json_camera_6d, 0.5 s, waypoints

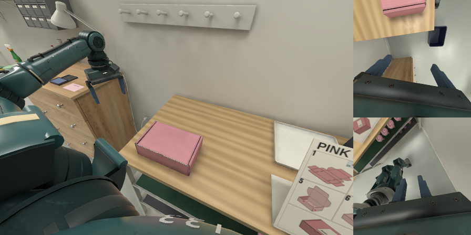R 397 363 -45, -10 69 72, 64 59 -49, 30. L -282 -94 600, 0 77 64, -73 43 -53, 105. Base. Head 39 40. Camera 1408, 0 -77 -64
{"right": {"position": [0.397, 0.363, -0.045], "rotation": [0.762, -0.411, 0.501, 0.640, 0.595, -0.486], "gripper": 0.030}, "left": {"position": [-0.282, -0.094, 0.600], "rotation": [0.683, 0.465, -0.563, -0.730, 0.434, -0.527], "gripper": 0.105}, "base": [0.000, 0.000, 0.000], "head": [0.681, 0.699]}

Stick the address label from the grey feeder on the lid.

{"right": {"position": [0.397, 0.363, -0.045], "rotation": [0.762, -0.410, 0.501, 0.640, 0.595, -0.486], "gripper": 0.030}, "left": {"position": [-0.282, -0.094, 0.599], "rotation": [0.683, 0.465, -0.563, -0.730, 0.436, -0.526], "gripper": 0.105}, "base": [0.029, -0.045, -0.308], "head": [0.679, 0.699]}
